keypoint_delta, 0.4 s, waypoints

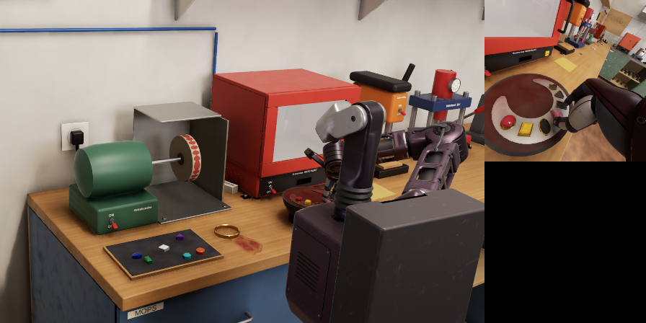R 292 630 1575, -21 94 26, 68 -5 73, 11, tips 13 23 105, 12 55 106, 6 37 57, -8 35 51, -18 34 46. Base. Camera 733, 3 33 94, 100 -8 0

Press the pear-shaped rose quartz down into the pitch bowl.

R484490525550513477536509476t499501500i500500499m499500502r500500502l500499502 B500500500
